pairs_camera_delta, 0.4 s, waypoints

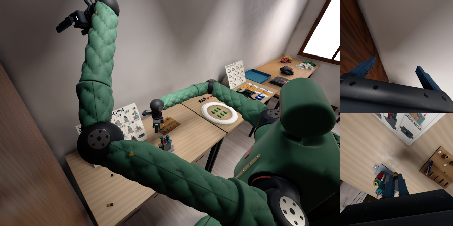R -95 121 1136, -7 79 60, -6 -61 79, 11. L -416 -352 691, -88 18 44, 36 -33 87, 110. Base. Camera 950, 6 -80 -60

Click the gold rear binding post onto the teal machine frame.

R: position x=+86 y=-10 z=-1 rotation rx=+0.9 ry=-12.4 rz=-9.7 grip=-11 | L: position x=+0 y=+0 z=+0 rotation rx=+0.0 ry=+0.0 rz=-0.1 | base forward=+0 left=+0 turn_left=+0.0
